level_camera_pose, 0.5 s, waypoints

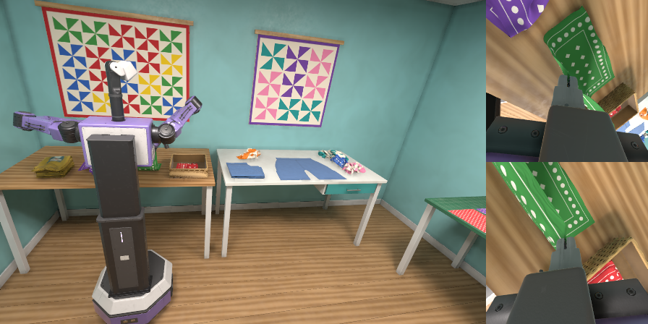R -622 685 1690, -38 82 44, 24 -37 90, 2. L -949 684 1629, 25 90 36, 50 -44 75, 2. Base. Camera 881, 4 39 92, 100 -9 0
R344671673462582544524463590002 L263671657525590536550456575002 B500500500

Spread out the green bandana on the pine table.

R340652692461574555549466580000 L259651677524590535550457575005
